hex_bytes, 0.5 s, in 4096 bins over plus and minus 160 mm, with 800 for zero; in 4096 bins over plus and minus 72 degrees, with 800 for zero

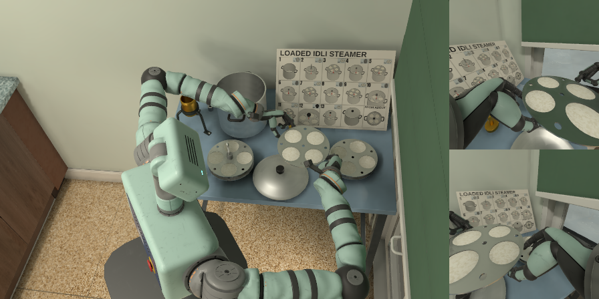R 166 1234 891, -40 71 58, 81 -2 59, 28, tips 13 11 105, 13 67 105, 5 37 62. L 69 1233 1022, 44 71 -55, -79 2 -61, 28, tips 13 -11 104, 12 -68 105, 5 -36 62. Base. Camera 1412, -9 78 62, 99 12 0

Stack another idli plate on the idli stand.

800800800800800800A648077FD7EF800800800800800800800800800800800800A7B7FA80380D800800800800800800736891810
